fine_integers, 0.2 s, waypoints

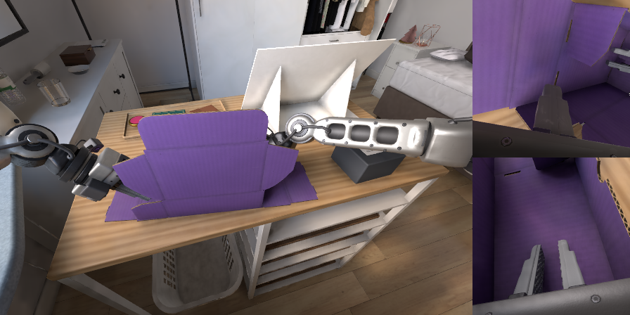R 451 -55 838, 3 70 -72, 100 -2 2, 19. L 414 153 866, -1 -66 -75, -2 -75 66, 0. Base. Head -8 44. Camera 120 -11 1240, 71 -10 -69, -14 -99 0
45108,-5481,83834,-17855,-17674,-7436,1933,41441,15306,86577,24260,-244,-71,0,0,0,0,-1403,7684

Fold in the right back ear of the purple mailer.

44665,-5558,82167,-17970,-17567,-7172,1994,36059,20106,85577,23124,-210,-141,48,-4,-3,-3,-1402,7672
